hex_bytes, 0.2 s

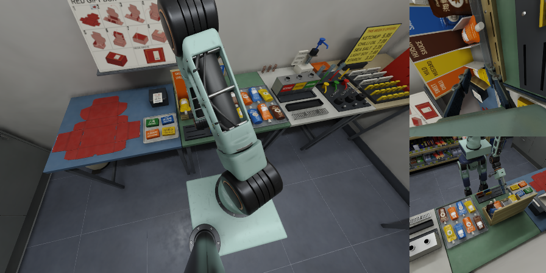R -58 630 566, -17 58 79, 12 81 -57, 41. Base. Camera 756, 0 87 50, 100 0 0

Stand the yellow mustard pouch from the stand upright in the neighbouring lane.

64097876DA628087FFB4A800800800
